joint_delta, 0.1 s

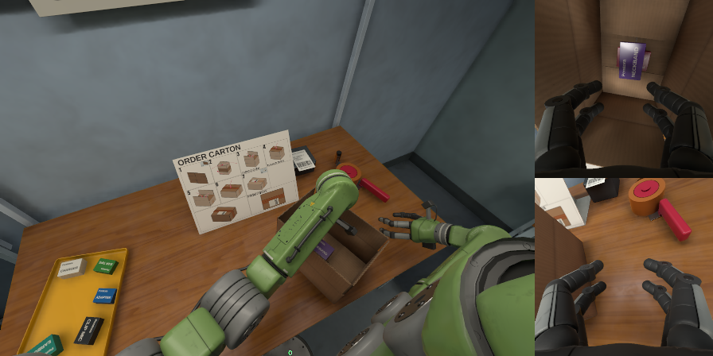R joints 67 -11 51 59 90 -122 65, 406 -492 115, 66 33 -68, 22 -94 -25, 56, tips 18 -36 146, 18 36 147, -18 36 147, -18 -36 147. L joints -54 15 46 47 38 -124 44, 416 -236 151, 15 -6 -99, -60 79 -14, 62, tips 18 39 147, 18 -39 147, -18 -39 147, -18 38 147. Torso joints 724. Base. Camera 108 -16 806, 63 -11 -77, -18 -98 0

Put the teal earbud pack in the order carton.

R500506485511500499502499t500499500i500500500m500500500r500500500 L508469563543510438536501t500501500i500499500m500499500r500501500 T501 B500500500
